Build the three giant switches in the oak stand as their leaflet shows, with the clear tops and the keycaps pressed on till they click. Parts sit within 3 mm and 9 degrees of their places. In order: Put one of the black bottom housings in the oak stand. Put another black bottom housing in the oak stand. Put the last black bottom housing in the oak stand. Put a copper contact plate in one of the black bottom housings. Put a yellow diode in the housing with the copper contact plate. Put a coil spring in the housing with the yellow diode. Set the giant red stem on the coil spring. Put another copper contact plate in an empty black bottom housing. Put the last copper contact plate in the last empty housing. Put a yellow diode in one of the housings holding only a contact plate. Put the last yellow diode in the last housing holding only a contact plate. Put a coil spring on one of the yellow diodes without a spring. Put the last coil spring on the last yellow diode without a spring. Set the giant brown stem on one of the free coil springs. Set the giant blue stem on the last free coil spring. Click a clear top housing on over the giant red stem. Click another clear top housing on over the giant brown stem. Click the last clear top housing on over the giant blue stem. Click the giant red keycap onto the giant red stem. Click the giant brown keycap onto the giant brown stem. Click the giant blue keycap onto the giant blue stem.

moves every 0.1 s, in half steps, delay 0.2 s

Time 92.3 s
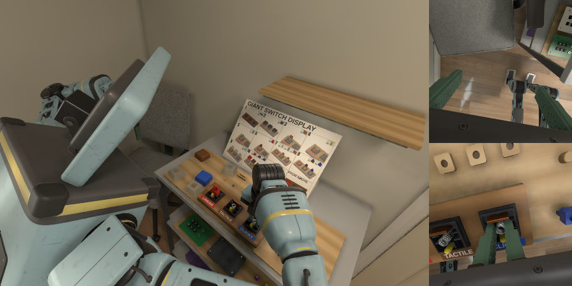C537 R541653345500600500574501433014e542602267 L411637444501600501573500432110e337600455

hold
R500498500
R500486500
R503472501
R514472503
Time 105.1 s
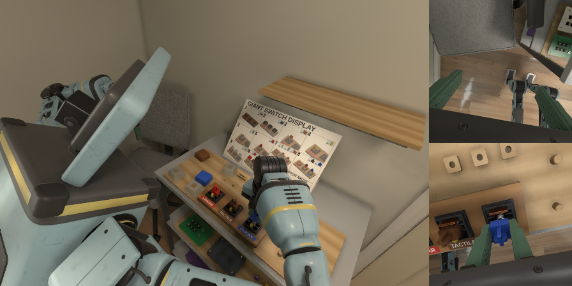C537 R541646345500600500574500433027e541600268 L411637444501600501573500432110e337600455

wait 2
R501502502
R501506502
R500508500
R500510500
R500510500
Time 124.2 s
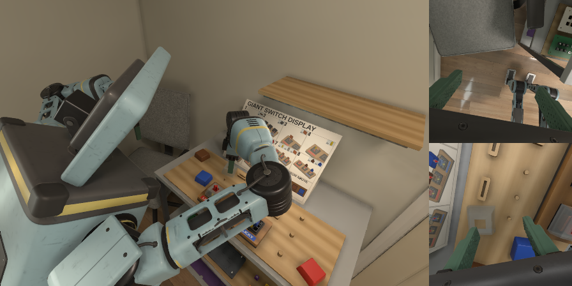C537 R525647405498600500473499404066e535589329 L411637444501600501573500432110e337600455

hold
hold
R500500500
hold
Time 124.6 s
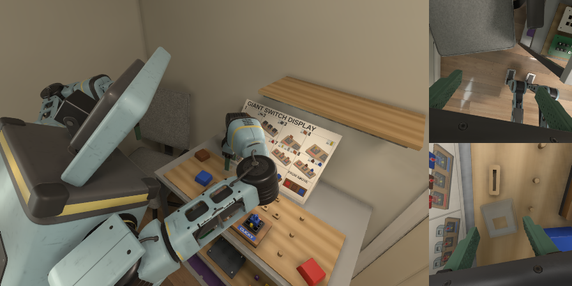C537 R525653413498600500456499410066e532592336 L411637444501600501573500432110e336600455

hold
R500512500
R500524500500498500500
R502536499
R502542499e502514503
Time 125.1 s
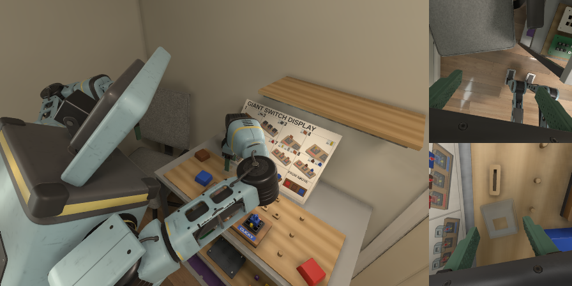C537 R525654413498600500456499410066e533593336 L411637444501600501573500432110e336600455

R500536500
R498524501
R500514500
R502506499500500500479
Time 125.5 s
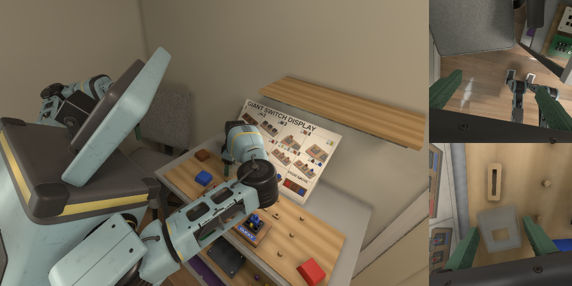C537 R525662413498600500457499410066e533596336 L411637444501600501573500432110e336600455

hold
hold
hold
R498498501
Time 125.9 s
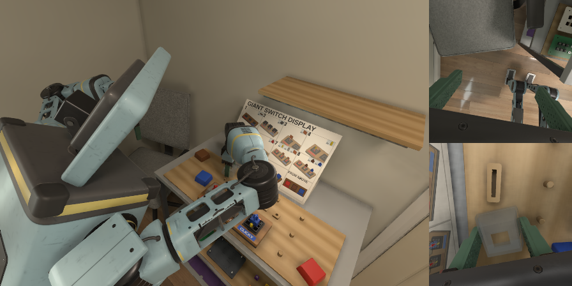C537 R525663413498600500457499410056e533597336 L411637444501600501573500432110e336600455

R500486500
R501468497500498500500
R506436475500486500500
R512410446500472500500
R520398413500454500500e528450411
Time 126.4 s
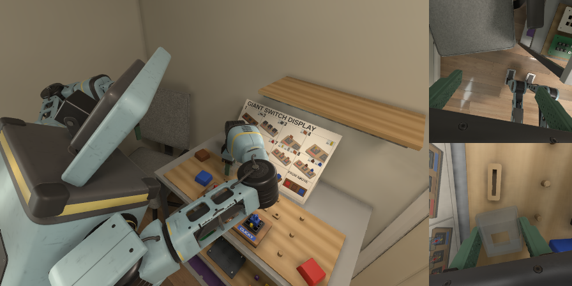C537 R525660413498600500457499410056e533595336 L411637444501600501573500432110e336600455

R526406386500438500500e531458390
R530434372500430500500e532480375
R529468367498430501500e529504370
R530490369498430501500e521518377
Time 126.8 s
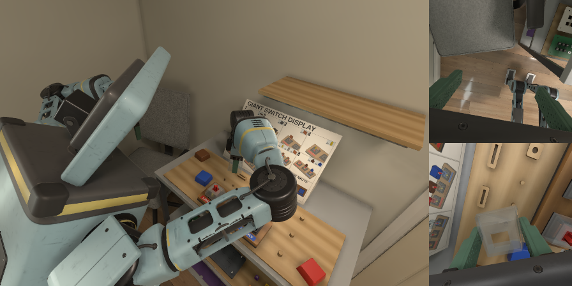C537 R529640396499600501488501401056e539586318 L411637444501600501573500432110e336599455

R530500369497428499500e514530377
R530508369497428499500e503532374
R529518375498432501500
R523544399498446501500
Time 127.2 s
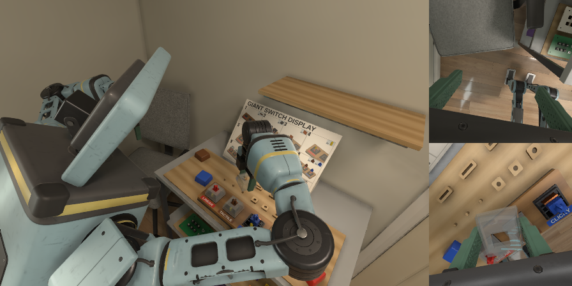C537 R536635368500600501539501408056e543589291 L411637444501600500573500432110e336600455

R516566430498462501500
R509562464497480499500
R503540486
R499518498500498500500
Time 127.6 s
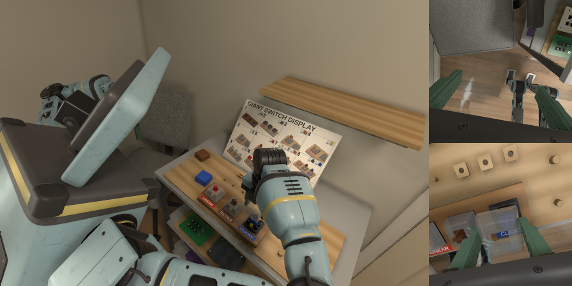C537 R541644346500600501572501431056e542598270 L411637444501600501573500432110e336600455

R500506500
hold
hold
hold
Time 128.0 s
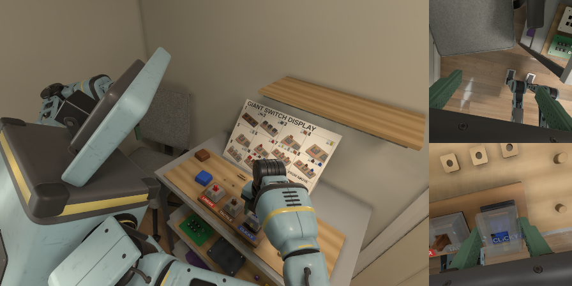C537 R541649345500600500574500433056e541601268 L411637444501600501573500432110e336600455

R500502500
R501506502
R501512502
R500516500
R500520500
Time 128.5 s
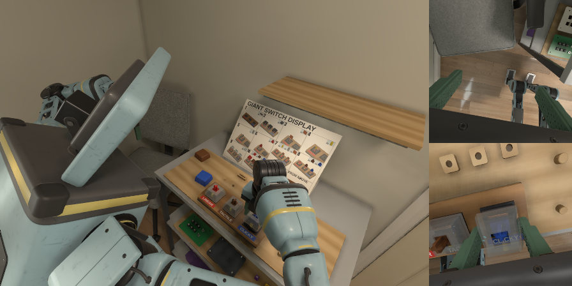C537 R541650345500600500574500433056e542601268 L411637444501600501573500432110e337600455

R500520500
R500518500
R500518500
R500520500
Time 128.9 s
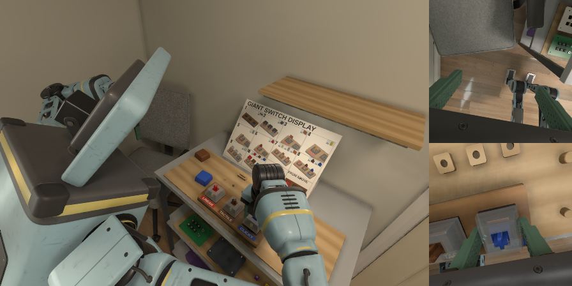C537 R541654345500600500574500433056e542602268 L411637444501600501573500432110e337600455

R500526500
R500534500
R500540500
R500540500
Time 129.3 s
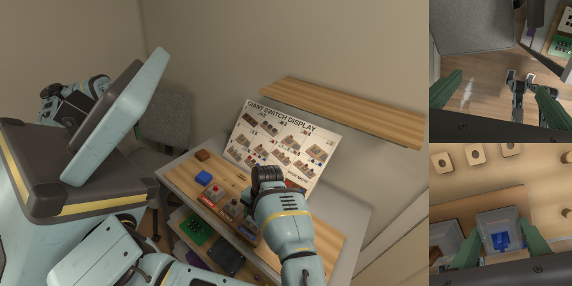C537 R541655345500600501574500433056e542603268 L411637444501600501573500432110e337600455

R500538500
R500526500
R500514500e499498498
R500506500e499496498
R500500500e499496503
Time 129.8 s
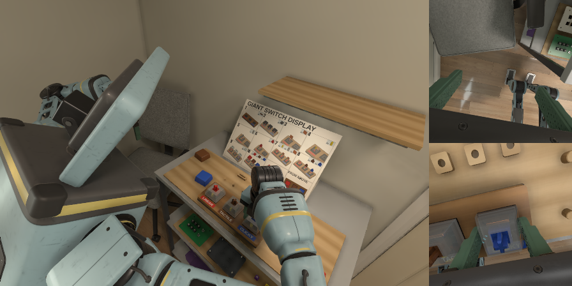C537 R541655345500600500574500433056e542603268 L411637444501600501573500432110e336600455

hold
hold
hold
hold
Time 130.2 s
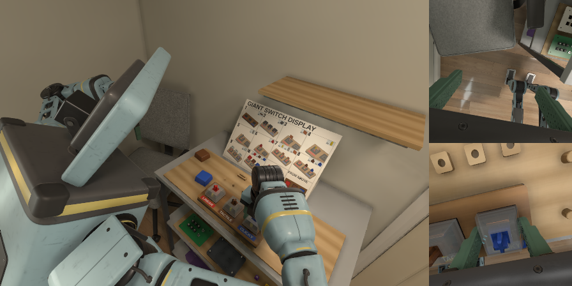C537 R541655345500600500574500433056e542602268 L411637444501600501573500432110e336600455

R500500500500500500510
hold
hold
hold
R500492500
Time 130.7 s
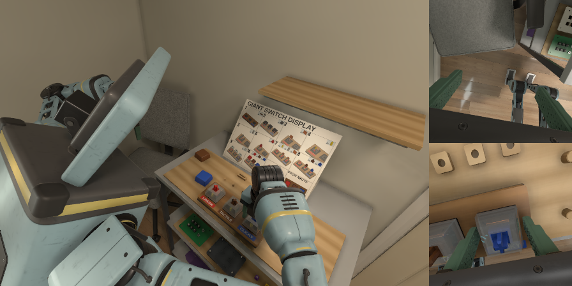C537 R541655345500600500574500433066e542602268 L411637444501600501573500432110e336600455

R500480500
R500458500
R500434500
R513434487500504500503
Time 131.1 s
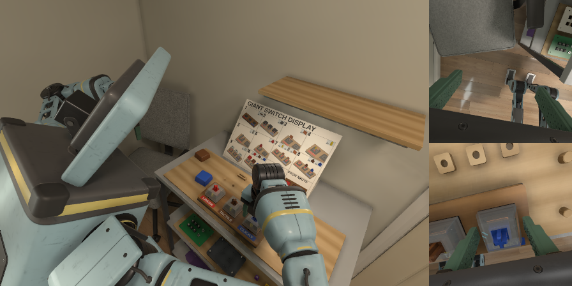C537 R541652345500600500574500433066e542602268 L411637444501600501573500432110e336600455

R535458469500510500500
R558482446500516500500
R578494429500522500500
R590502417498524501500e478520445
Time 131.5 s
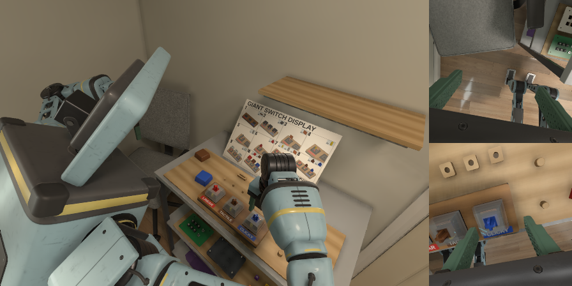C537 R546641341500600500571500430069e541600266 L411637444501600501573500432110e336600455

R593512415498524501500e478516452
R592530416499524498500
R589556420499524498500
R573564435499520498500
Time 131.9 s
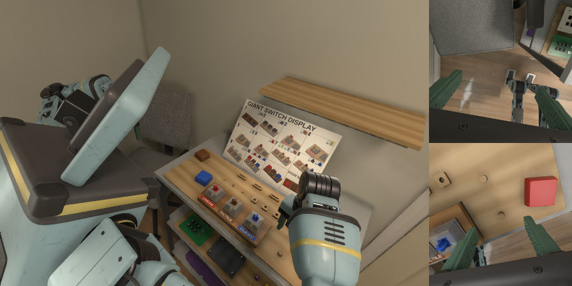C537 R565642323499600500558500418069e536603255 L411637444501600501573500432110e336599455

R547550458499512498500
R523526479499506498500
R509510495
hold
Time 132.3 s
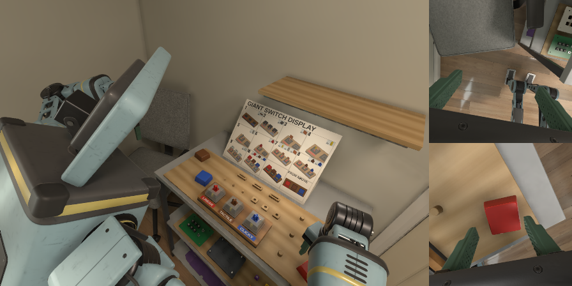C537 R578653311500600500547500412069e534608249 L411637444501600501573500432110e336600455

hold
hold
R500508500
R500518500
R502528499
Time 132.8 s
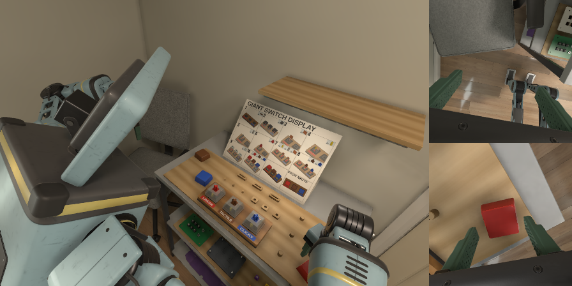C537 R579654311500600499547499412069e533608249 L411637444501600501573500432110e336600455

R500532500
R500530500
R500520500
R500510500
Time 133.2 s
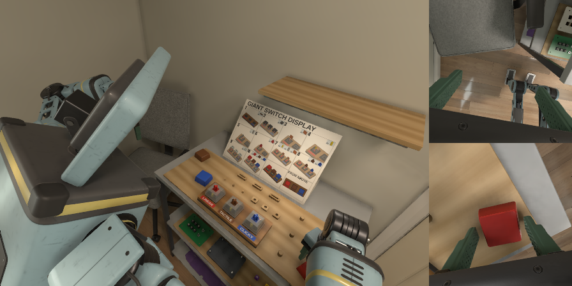C537 R579660311500600499547499412069e533609249 L411637444501600501573500432110e336600455

R500504500500500500476
hold
hold
R500500500
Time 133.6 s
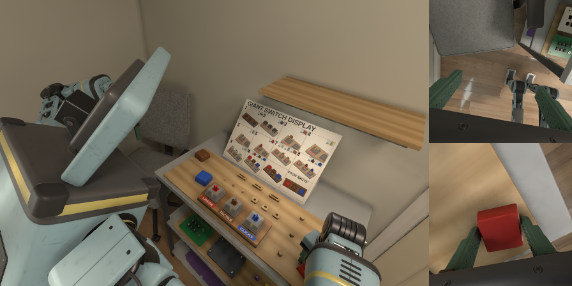C537 R579662311500600499547499412057e533610249 L411637444501600501573500432110e336600455

R500498500
R500488500
R497472502
R485444514
R470420528500496500500
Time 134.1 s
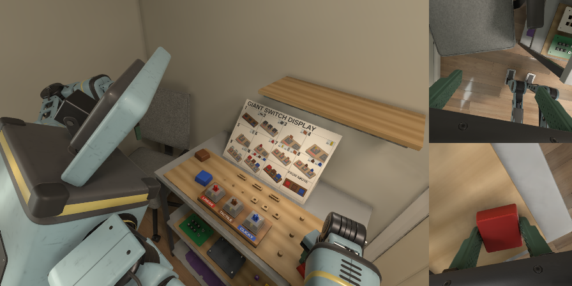C537 R579661311500600499547499412055e533610249 L411637444501600501573500432110e336600455

R444414550500492500500
R422426568501488502500e513470529
R411456580501486502500e516472535
R410482583500486500500e519474542
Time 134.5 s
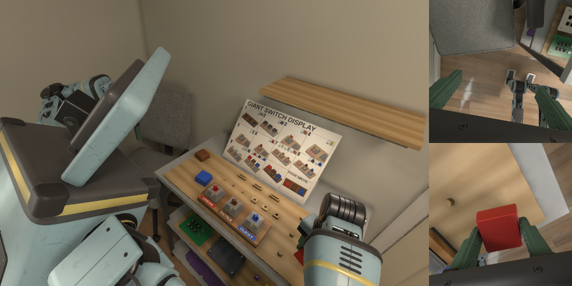C537 R573646317501600500549499413055e535607251 L411637444501600501573500432110e336600455

R410498583498488501500e520476549
R408500584501488502500e521474557
R407502582501486502500e521474565
R408500584501486502500e520472575
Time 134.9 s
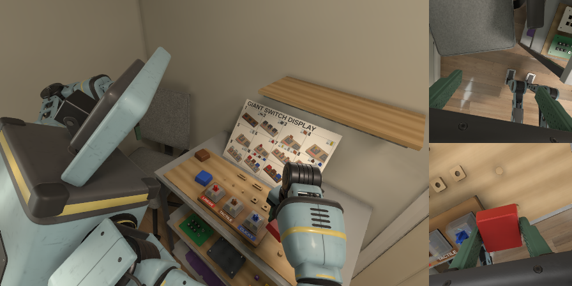C537 R554640334501600499557499418055e538601260 L411637444501600501573500432110e337600455

R408500584501488502500e517468581
R408502584501488502500
R408500584503486501500
R409502581501486502500
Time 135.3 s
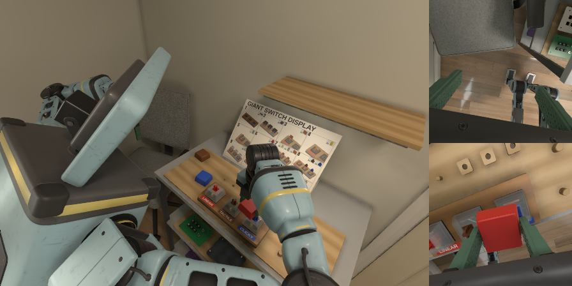C537 R534640352500600500565500424055e543595276 L411637444500600501573500432110e337600455

R416500574501488502500e494472595
R431500563500490500500
R457502540502494499500
R481508519
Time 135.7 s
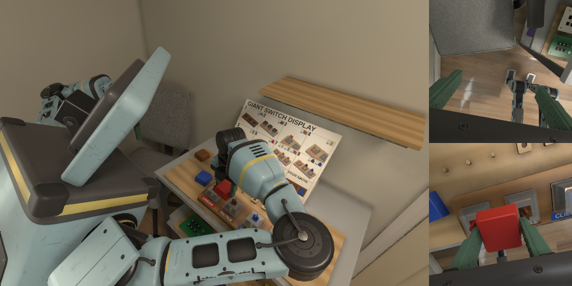C537 R514641369499600500572500431055e543589297 L411637444500600501573500432110e336600455

R496506505
R500502500501498502500
R500500500
R500500500500500500500
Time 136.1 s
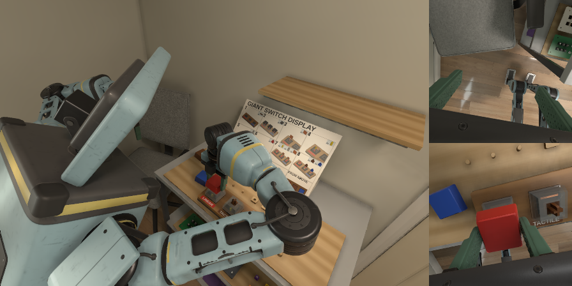C537 R508642374499600500574501432055e542588304 L411637444501600501573500432110e336600455

hold
hold
R500502500
R502504499
R502512499
